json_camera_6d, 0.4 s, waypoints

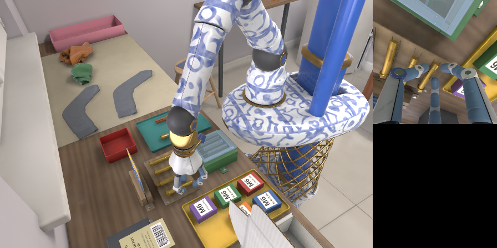R 3 180 773, 6 75 66, 46 57 -68, 30, tips 0 -23 146, 19 11 147, -20 11 147. Base. Camera 675, -8 -74 -66
{"arm": {"position": [0.003, 0.180, 0.773], "rotation": [0.884, -0.344, 0.316, 0.464, 0.566, -0.682], "gripper": 0.030, "thumb": [0.000, -0.023, 0.146], "index": [0.019, 0.011, 0.147], "middle": [-0.020, 0.011, 0.147]}, "base": [0.000, 0.000, 0.000]}

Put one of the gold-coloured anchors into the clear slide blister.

{"arm": {"position": [0.004, 0.184, 0.777], "rotation": [0.885, -0.343, 0.317, 0.463, 0.565, -0.683], "gripper": 0.006, "thumb": [0.000, -0.014, 0.143], "index": [0.008, 0.004, 0.142], "middle": [-0.008, 0.004, 0.142]}, "base": [0.000, 0.000, 0.000]}
